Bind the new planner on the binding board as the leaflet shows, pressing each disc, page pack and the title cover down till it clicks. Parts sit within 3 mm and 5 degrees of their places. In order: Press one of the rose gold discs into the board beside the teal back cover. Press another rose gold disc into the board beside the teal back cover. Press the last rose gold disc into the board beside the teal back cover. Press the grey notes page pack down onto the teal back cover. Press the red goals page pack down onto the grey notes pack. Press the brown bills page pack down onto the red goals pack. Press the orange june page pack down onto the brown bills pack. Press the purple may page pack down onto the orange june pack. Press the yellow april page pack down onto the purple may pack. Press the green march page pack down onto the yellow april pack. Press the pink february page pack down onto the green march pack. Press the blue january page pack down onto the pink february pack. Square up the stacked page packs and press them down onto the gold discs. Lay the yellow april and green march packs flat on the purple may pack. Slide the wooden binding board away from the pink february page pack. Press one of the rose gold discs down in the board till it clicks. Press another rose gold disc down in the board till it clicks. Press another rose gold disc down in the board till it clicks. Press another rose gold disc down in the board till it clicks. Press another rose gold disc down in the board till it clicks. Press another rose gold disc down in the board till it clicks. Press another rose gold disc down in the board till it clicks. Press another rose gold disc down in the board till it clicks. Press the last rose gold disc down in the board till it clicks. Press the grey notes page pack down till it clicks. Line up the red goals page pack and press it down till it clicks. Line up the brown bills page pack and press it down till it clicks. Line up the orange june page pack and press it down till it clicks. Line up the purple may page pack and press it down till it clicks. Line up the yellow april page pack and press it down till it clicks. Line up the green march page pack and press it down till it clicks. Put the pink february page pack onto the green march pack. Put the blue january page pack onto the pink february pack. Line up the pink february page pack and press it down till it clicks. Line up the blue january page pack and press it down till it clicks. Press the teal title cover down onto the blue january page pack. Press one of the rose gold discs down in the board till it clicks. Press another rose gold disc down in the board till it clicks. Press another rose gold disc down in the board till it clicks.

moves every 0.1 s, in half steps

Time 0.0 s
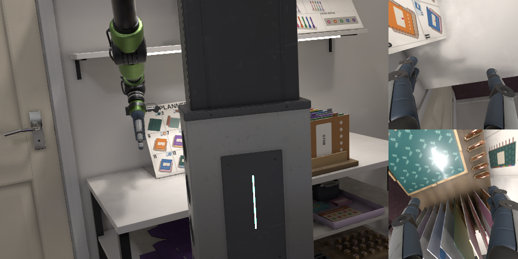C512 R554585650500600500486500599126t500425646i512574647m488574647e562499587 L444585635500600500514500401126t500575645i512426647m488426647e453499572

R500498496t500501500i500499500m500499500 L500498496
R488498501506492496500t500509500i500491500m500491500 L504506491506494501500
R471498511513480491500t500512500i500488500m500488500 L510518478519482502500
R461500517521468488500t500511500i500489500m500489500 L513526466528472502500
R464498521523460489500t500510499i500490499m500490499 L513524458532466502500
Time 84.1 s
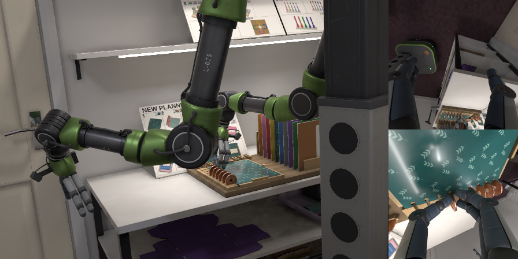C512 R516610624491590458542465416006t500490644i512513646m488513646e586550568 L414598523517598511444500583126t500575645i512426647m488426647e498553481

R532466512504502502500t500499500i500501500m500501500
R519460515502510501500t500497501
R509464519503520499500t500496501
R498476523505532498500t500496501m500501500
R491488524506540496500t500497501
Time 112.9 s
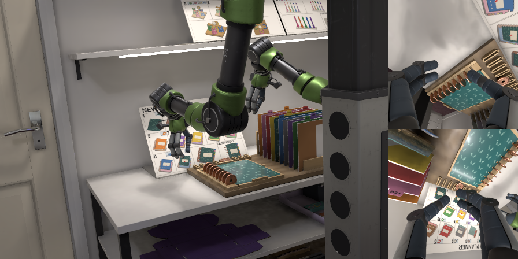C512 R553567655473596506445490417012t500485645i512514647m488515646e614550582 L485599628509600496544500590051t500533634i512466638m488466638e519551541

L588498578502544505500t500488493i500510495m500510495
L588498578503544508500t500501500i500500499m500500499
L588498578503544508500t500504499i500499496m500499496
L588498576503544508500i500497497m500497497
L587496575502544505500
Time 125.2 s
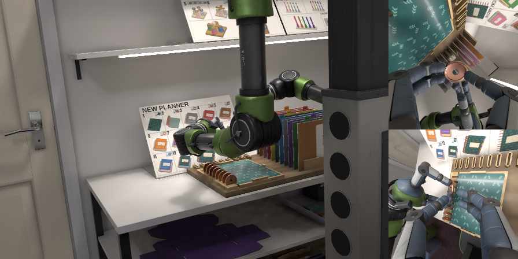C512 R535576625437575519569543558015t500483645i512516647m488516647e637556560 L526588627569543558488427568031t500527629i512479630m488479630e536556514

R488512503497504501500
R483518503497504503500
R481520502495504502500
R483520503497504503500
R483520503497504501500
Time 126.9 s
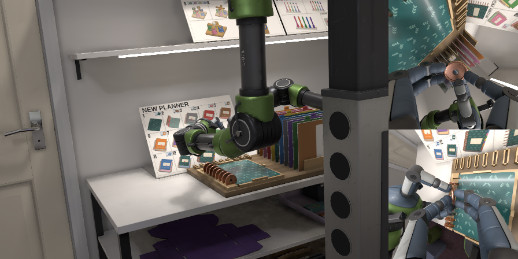C512 R529582627436575518570547554004t500488645i512510647m488510647e634556562 L526588627569543558488427568031t500527629i512479630m488479630e536556514

Rt500504500i500495500m500495500
Rt500501500i500499500m500499500
Rt500511495i500491496m500491496
Rt500522487i500482490m500482490
Rt500528481i500476486m500476486
Rt500527483i500477487
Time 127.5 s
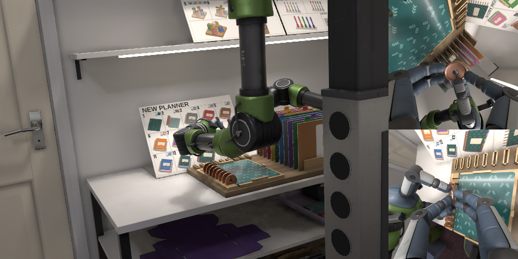C512 R529583627436575518570547554000t500492644i512508646m488508646e634556562 L526588627569543558488427568031t500527629i512479630m488479630e536556514

Ri500477487
Rm500476487
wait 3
Li500501500m500501500
Lt500499500
Lt500501500i500499500m500499500
Lt500503500i500497500m500498500
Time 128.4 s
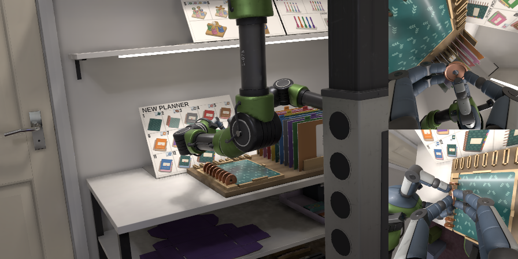C512 R529582627436575518570547554000t500492644i512508646m488508646e634556562 L526588627569543558488427568031t500527629i512479630m488479630e536556514

Lt500504500i500496500m500496500
Lt500505501i500495500m500495500
Lt500508508i500488505m500487505
Lt500512511i500489505
Lt500509509
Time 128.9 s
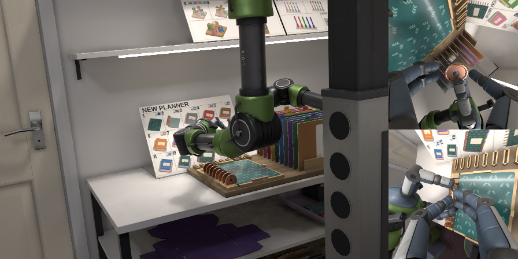C512 R529582627436575518570547554000t500492644i512508646m488508646e634556562 L526588627569543558488427568056t500539637i512467635m488466635e536556514

Lt500502501
Lt500496496
Lt500496496
hold
L496496494
Rt500525485i500476487 L490492489
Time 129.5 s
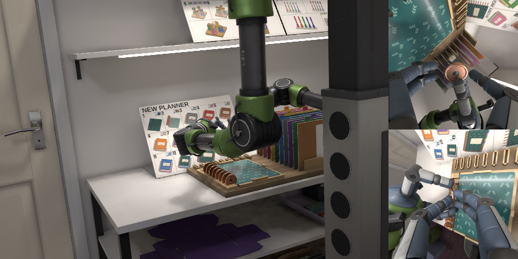C512 R529582627436575518570547554000t500492644i512508646m488508646e634556562 L526588627569543558488427568055t500537635i512465635m488465635e536556514

L481486480
L472480474
L465474466
L459472464
L470478471
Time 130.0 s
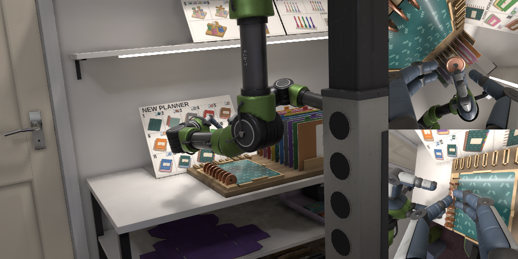C512 R529582627436575518570547554000t500492644i512508646m488508646e634556562 L519584622569543558488427568055t500537635i512465635m488465635e537556513

hold
hold
hold
hold
R501498498513488501500 L464506483488494508500t500508510i500491511m500491511
R501498498522476504500 L427514467474488512500t500515510i500482511m500483511
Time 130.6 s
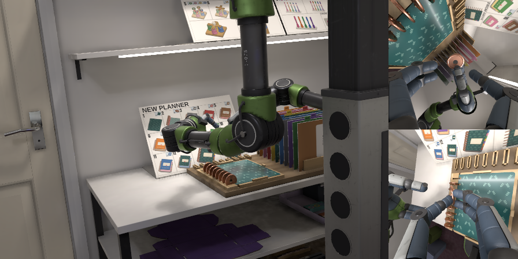C512 R529582627436574518569546555000t500492644i512508646m488508646e634556562 L516583620568545558489428569059t500539637i512463638m488462638e538556513

R498500499529466504500 L398518453463482518500t500523508i500478508m500479508
R496502500531464503500 L393520451461482517500t500524503i500475503m500476503
R495504502531464503500 L393520451460480519500t500520502i500482502m500482502
R495504502533464504500 L393520451460480519500i500489501m500488501
R494504504531464505500 L395520450460482519500t500508499i500493499m500493499
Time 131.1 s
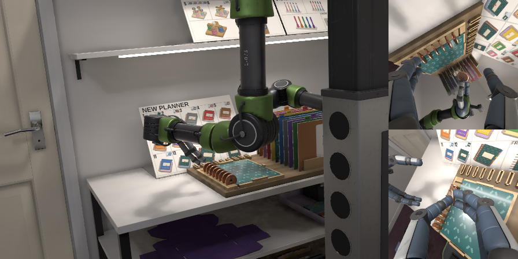C512 R528583628429568518551532580000t500492644i512508646m488508646e632556565 L493588610554568551486448584123t500570646i512430647m488430648e535556515

R495506502531464505500 L395518450460482519500t500505499
R494506504531464505500 L397518451460482519500i500497499m500497499
R497506503533462504500 L397516451460480519500
R496506505533462504500 L397516451460480519500i500499500
R496504505532464506500 L399516451461482517500
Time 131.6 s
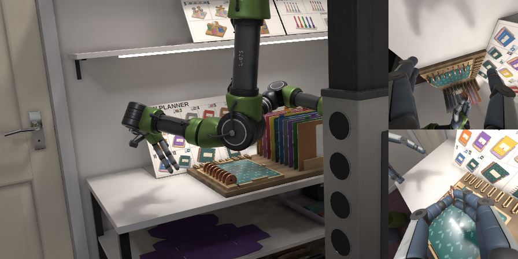C512 R526584628422562513526512596000t500492644i512508646m488508646e628555570 L470592599537586535479471594126t500575645i512426646m488426646e528555520

R497506503531464505500 L397516451461482517500
R497506503531464505500t500524486i500476486m500475486 L399518451461482517500
R497506503531464505500 L400518454460480519500
R496506505531464505500 L405520458461482517500
R496506505531464505500 L434512472472488513500
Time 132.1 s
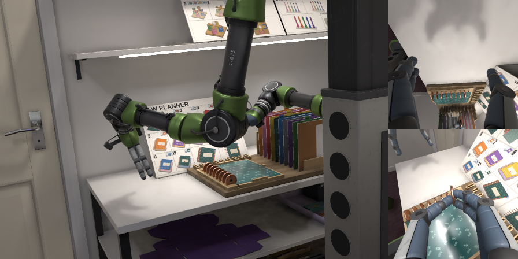C512 R525586629418556505499490600000t500492644i512508646m488508646e624554576 L448597589522597512468495595126t500575645i512426646m488426646e517554525

R496506505531462505500 L467506485
R496506505531462505500
R497504505531462505500
R497504505530464507500
R496504505530464507500 L503498499
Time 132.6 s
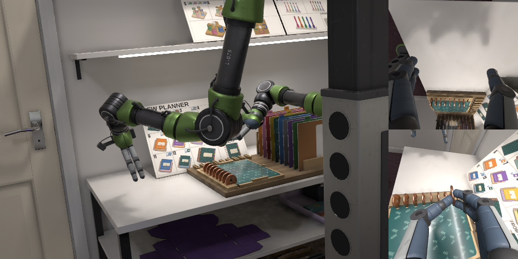C512 R524587630415553494473468591000t500492644i512508646m488508646e619552582 L443598587519598506466501594126t500575645i512426646m488426646e514553526

R496506505530462507500
R493504506531462505500
R495506506531462505500
R495504506531462505500
R496504505530462507500
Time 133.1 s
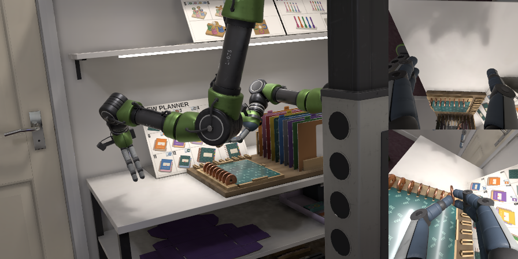C512 R522589631416551482452448571000t500492644i512508646m488507646e615550587 L443598587519598506466501594126t500575645i512426646m488426646e514553526

R496504505530462507500
R496504505529464504500
R495504506529464504500
R496504505529462504500
R496504505528462506500
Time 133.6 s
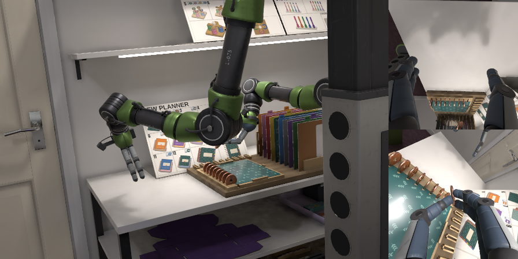C512 R521590632421553470439433542000t500492644i512508646m488507646e610547591 L443598587519598506466500594126t500575645i512426646m488426646e514553526

R496504505530462507500
R495504506530462507500
R495504506531462505500
R496504505529462504500
R496504505529462504500
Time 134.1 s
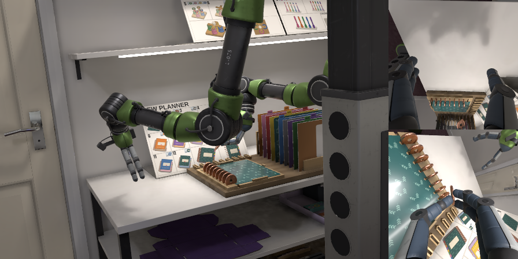C512 R519591634429558460435425508000t500492644i512508646m488507646e606545593 L443598587519598506466500594126t500575645i512426646m488426646e514553526

R496504505529462504500
R497504507529462504500
R497504505529460504500
R497502507529460504500
R495504506529460504500
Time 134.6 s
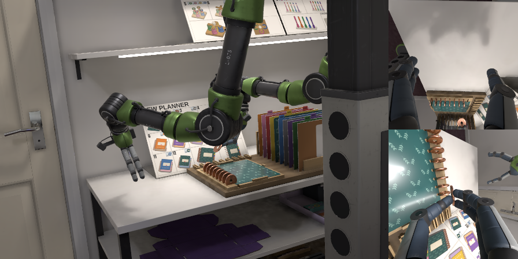C512 R518592635440565453440425473000t500492644i512508646m488507646e602543594 L443598587519598506466501594126t500575645i512426646m488426646e514553526

R495504506528462506500
R496504505528462506500
R497504505529462504500
R497504507529462504500
R497504507527462504500
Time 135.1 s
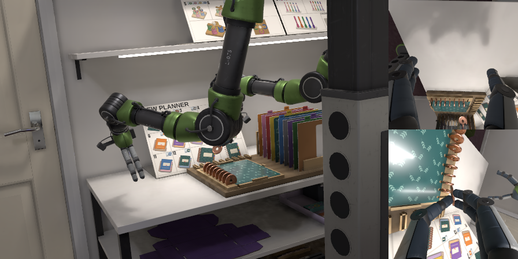C512 R517594636451573452455432443000t500492644i512508646m488507646e600542594 L443598587519598506466500594126t500575645i512426646m488426646e514553526

R495504506526460505500
R495502506529460504500
R495502506529460504500
R495502506528462506500
R495504506528462506500
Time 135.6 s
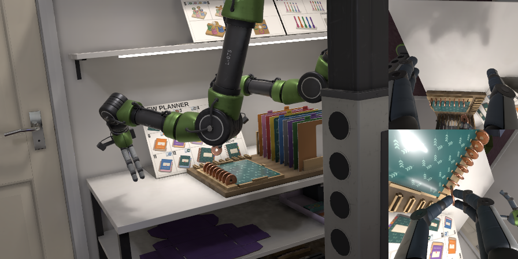C512 R516595638463581455477445420000t500492644i512508646m488507646e598542593 L443598587519598506466501594126t500575645i512426646m488426646e514553526

R493504506528460506500
R493504506529460504500
R494504504527460504500t500523487i500475486m500474485
R494504504526462505500
R494504504528462506500
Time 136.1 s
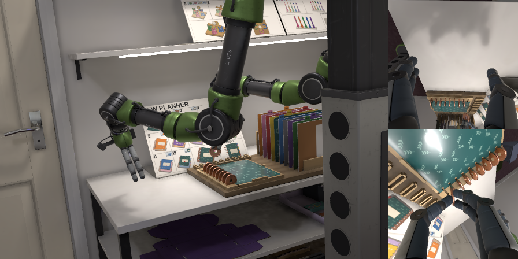C512 R514596640473588462505462408000t500492644i512507646m488507646e598542590 L443598587519598506466501594126t500575645i512426646m488426646e514553526

R494504504528462506500
R494504504529460504500
R494504504529460504500
R494504504529462504500
R496508505527464504500
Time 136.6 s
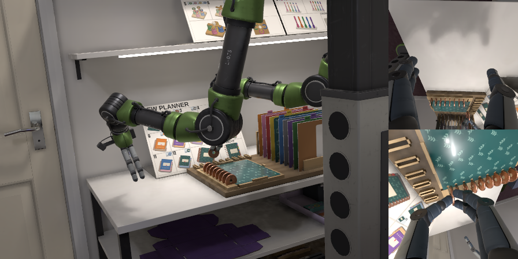C512 R512598641479594474533482407000t500492644i512507646m488507646e600544587 L443598587519598506466501594126t500575645i512426646m488426646e514553526

R498522504519476502500
R502538501511486501500
R503542499
R503536499
R503520499
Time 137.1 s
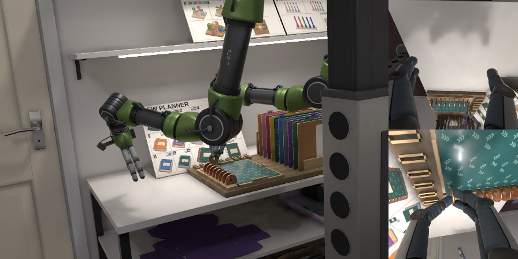C512 R512605642481596480544490411000t500492644i512507646m488507646e600545586 L443598587519598506466501594126t500575645i512426646m488426646e514553526

hold
hold
hold
hold
hold
R483500490500502500500
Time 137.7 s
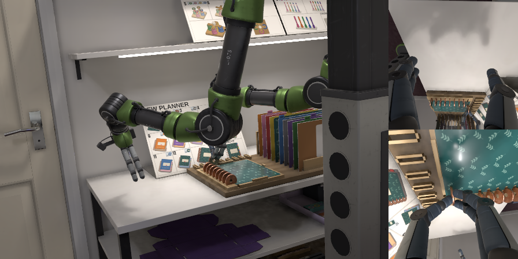C512 R512606642481596480544490411000t500492644i512507646m488507646e600545586 L443598587519598506466500594126t500575645i512426646m488426646e514553526

R464500479
R453502474
R460504477
R475510486
R488512492
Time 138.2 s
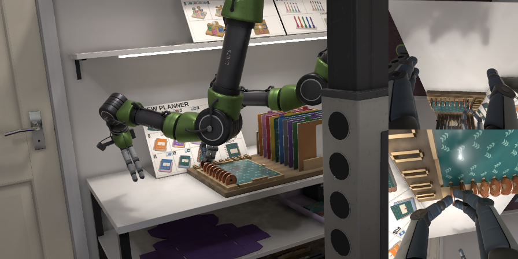C512 R504607638481596480543490410000t500492644i512507646m488507646e595542586 L443598587519598506466500594126t500575645i512426646m488426646e514553526

R497516497
R501516498
R503516499
R503516497
R503516497
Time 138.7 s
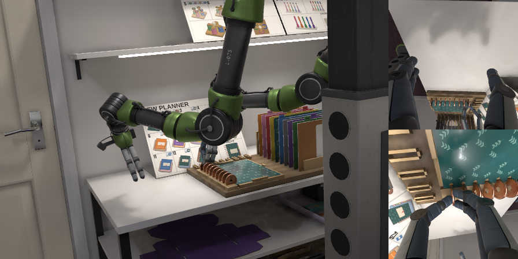C512 R503610638481596480543490410000t500492644i512507646m488507646e594542587 L443598587519598506466500594126t500575645i512426646m488426646e515553526

R504520495
R504522495
R504520495t500526484i500477488m500477488
R504514495
R503508497
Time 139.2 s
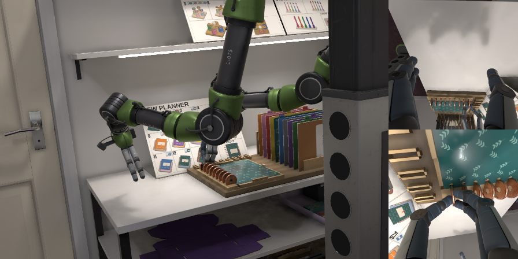C512 R503610638480596481543491410000t500492643i512508646m488508646e594541587 L443598587519598506466500594126t500575645i512426646m488426646e514553526

R503504497503500495500
R502502496505500489500
hold
hold
hold
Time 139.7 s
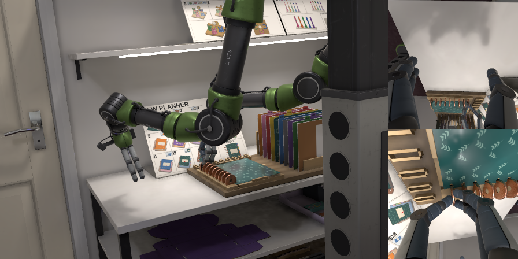C512 R503610638485597483543490410000t500492643i512508646m488508646e592541587 L443598587519598506466500594126t500575645i512426646m488426646e514553526

hold
R504504500494502504500t500514493i500488494m500488494
R504504502487502505500t500501500i500499500m500499500
R503506503476502500500t500499500i500501500m500501500
R502506505468500492500t500497500i500502500m500502500
R503508508465500486500t500497500i500503500m500502500
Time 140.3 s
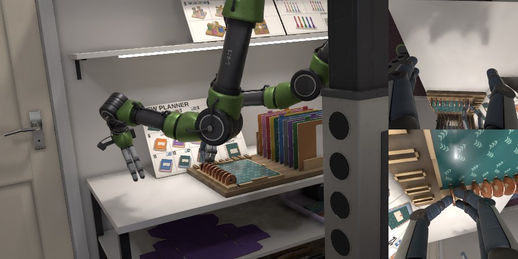C512 R503611638485595472542480411003t500490644i512510647m488510647e590538591 L443598587519598506466500594126t500575645i512426646m488426646e514553526

R507504510467500485500
R516500509476500489500t500499500
R526496510t500501500m500500499
R536490512498500499500
R545482516504500502500
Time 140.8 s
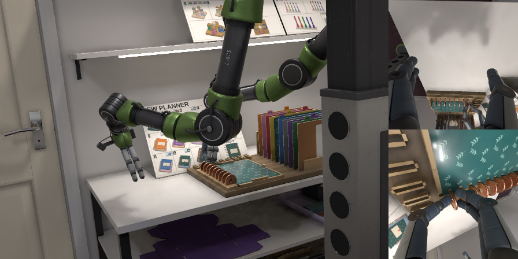C512 R506611640491590457540464416006t500489644i512512647m488513647e585531598 L443598587519598506466501594126t500575645i512426646m488426646e515553526

R545462516
R542446515505500504500t500499500i500501500m500501500
R533444511512506512500t500497501i500502500
R527454504521512521500
R525464489530516525500t500497501m500501500
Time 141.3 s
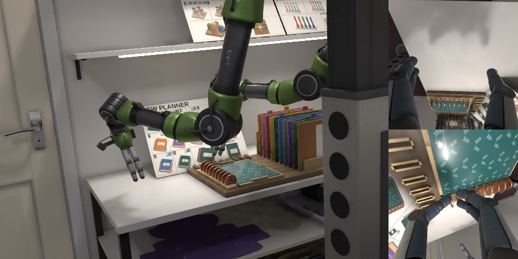C512 R514602643484592464539473412009t500487644i512514647m488513646e597541593 L443598587519598506466501594126t500575645i512426646m488426646e514553526

R525464479535518525500
R525462470536520521500t500498501
R526460468537522519500
R526460468537522519500
R528458469537522519500
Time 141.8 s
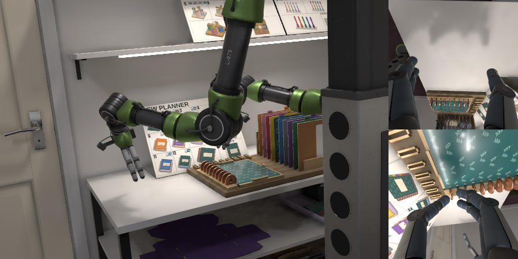C512 R519594639466594493528503404012t500485646i512514647m488514646e613552576 L443598587519598506466500594126t500575645i512426646m488426646e514553526

R530454472538520522500
R531450475537520524500
R535446481536516527500
R536442484535514529500
R539440487536510532500
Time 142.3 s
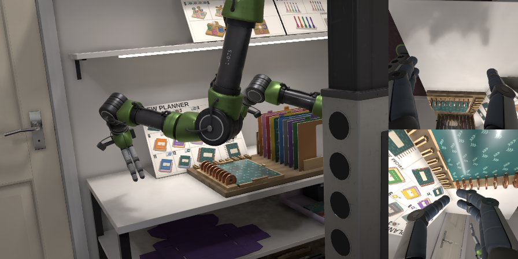C512 R525583635451584524511533406012t500485646i512514647m488514646e629556564 L443598587519598506466501594126t500575645i512426646m488426646e514553526

R542438491536508532500
R546436495534502536500
R552434497532498537500
R558434498529492538500
R564434501524488540500
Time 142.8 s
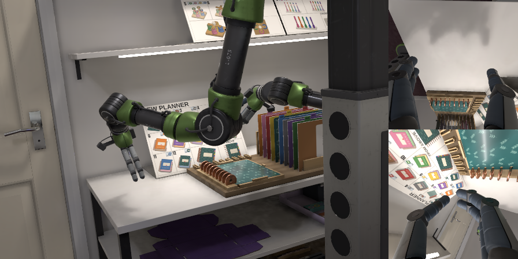C512 R534569634433561543498556417012t500485646i512514647m488514646e646555555 L443598587519598506466500594126t500575645i512426646m488426646e514553526

R570438506519484540500
R574442507512480541500
R573452509505476537500
R572456511501474536500
R570458515495472535500
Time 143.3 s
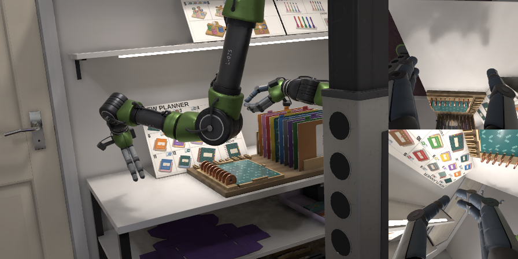C512 R548557635414536535493561421012t500485646i512514647m488514646e656552540 L443598587519598506466500594126t500575645i512426646m488426646e514553526

R571460517491470533500
R573466518485466528500
R575472519482464525500
R578478518477462520500
R579486519474462514500
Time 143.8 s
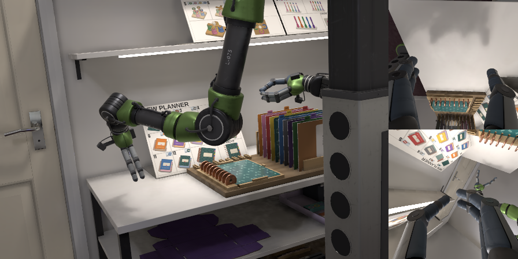C512 R563549639402519510501552415012t500485646i512514647m488514646e644552536 L443598587519598506466500594126t500575645i512426646m488426646e514553526

R581492520471462506500
R581496520468464498500
R579498519464466492500
R576498517463470490500
R572498516462472487500
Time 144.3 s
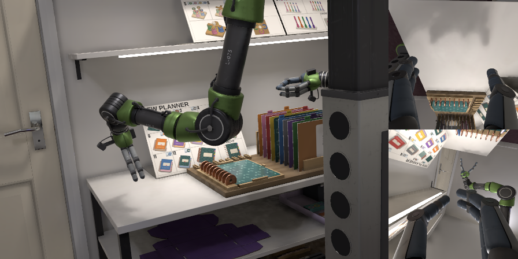C512 R580548642403517481523530408012t500485646i512514647m488514646e636555551 L443598587519598506466500594126t500575645i512426646m488426646e514553526

R568494514463474485500
R565488512463474481500
R559482510464474479500
R544484505473480483500
R525488503
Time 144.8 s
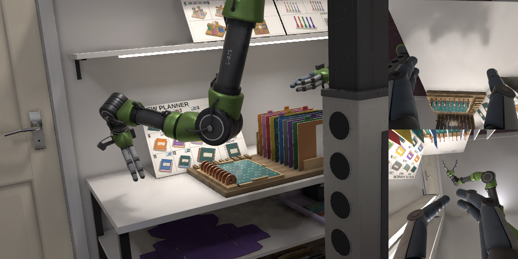C512 R593546645411520459542501409012t500485646i512514647m488514646e637555569 L443598587519598506466501594126t500575645i512426646m488426646e514553526

hold
hold
R502498496500500500500
hold
R501500498
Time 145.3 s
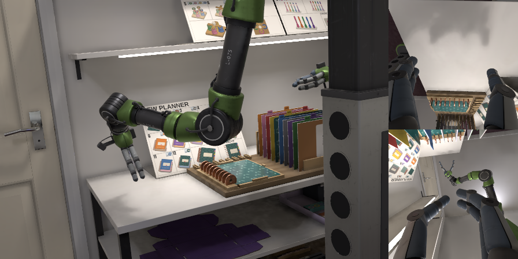C512 R594546645412521457544498410012t500485646i512514647m488514646e638555570 L443598587519598506466500594126t500575645i512426646m488426646e514553526

B500495501
B500484502
B500470503
B499456504
B499445505
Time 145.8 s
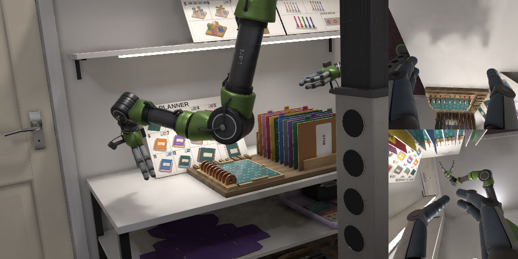C512 R604546650413521456545498411012t500485646i512514647m488514646e647555575 L454598590519598507465500594126t500575645i512426646m488426646e524553530

B499438506
B500435506
B500436506
B500441506
B499449505
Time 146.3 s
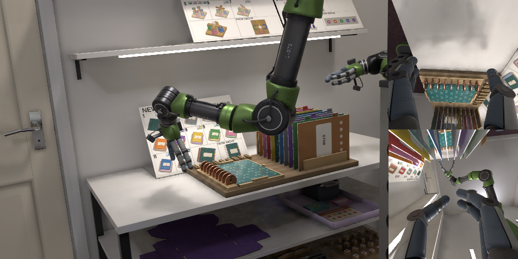C512 R632546664414520454547498412012t500485646i512514647m488514646e675555589 L483598601519598507463501593126t500575645i512426646m488426646e553553541

B499460504
B500473502
B500488501
hold
hold
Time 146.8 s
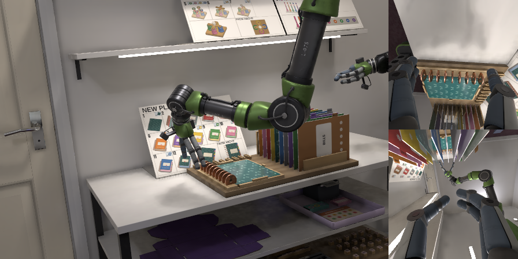C512 R640546667414521454547498412012t500485646i512514647m488514646e686555594 L491598604519598507462501593126t500575645i512426646m488426646e564553546

hold
hold
hold
hold
hold
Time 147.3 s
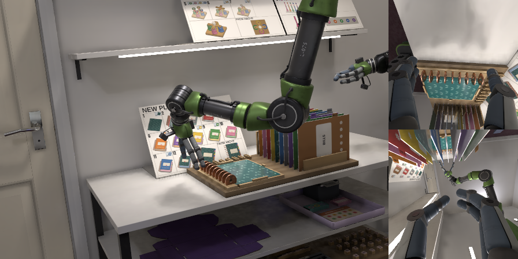C512 R640546667414521454547498412012t500485646i512514647m488514646e686555594 L491598604519598507462501593126t500575645i512426646m488426646e564553546

hold
hold
R501518498t500502499i500498499m500499500
R503542499t500508497i500493498m500494498
R504582500t500504499i500497499m500498499
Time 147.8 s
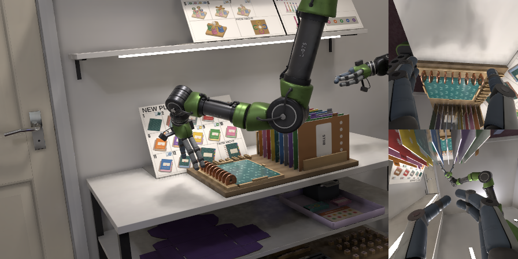C512 R640550667414521454547498412005t500489644i512511646m488511646e686555594 L491598604519598507462501593126t500575645i512426646m488426646e564553546

R503610497t500509497i500493498m500493498
R502628496t500497501i500502501m500502501
R500630496t500496502m500502501
R497620497503500499500
R494604495m500501501
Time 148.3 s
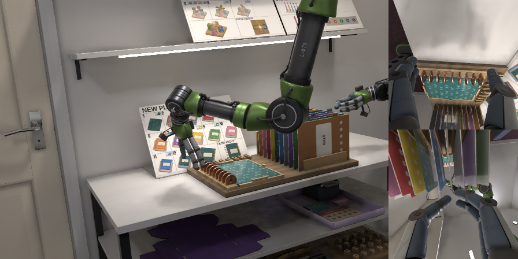C512 R639576667414520453547498412007t500487645i512512646m488512646e685556592 L491598604519598507462500593126t500575645i512426646m488426646e564553546

R494578495
R494552495
R497528497
hold
hold
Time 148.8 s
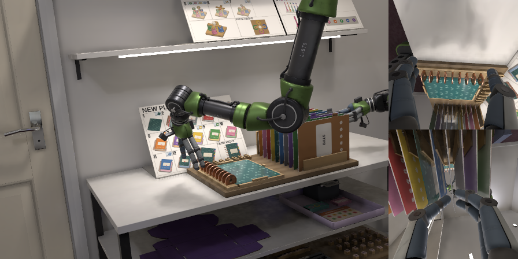C512 R638585666414521454547499412008t500487646i512512646m488512647e685555593 L491598604519598507462500593126t500575645i512426646m488426646e564553546

R501498498
hold
R497498497
R484498492
R469498486
R462498482
R465498484
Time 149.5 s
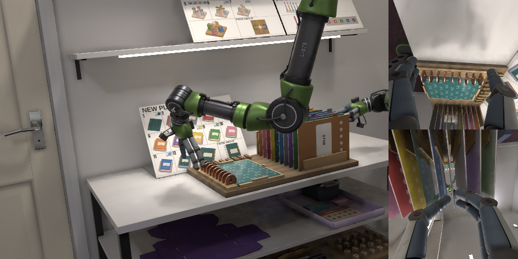C512 R634585665414521453547499412008t500487646i512512646m488512647e685556591 L491598604519598507462501593126t500575645i512426646m488426646e564553546

R475498486
R486498491
R494500495
hold
hold
